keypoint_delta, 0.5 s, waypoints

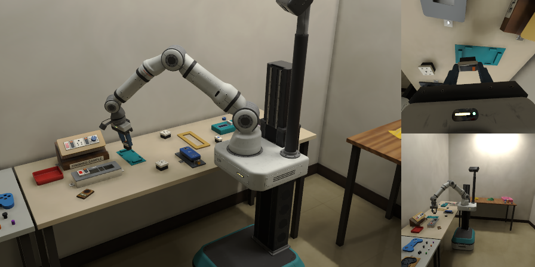R -370 824 1731, 17 97 18, -72 0 70, 44. Base. Camera 1697, 0 41 91, 100 1 0

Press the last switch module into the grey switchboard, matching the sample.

R410505389490501490523501492 B500500500
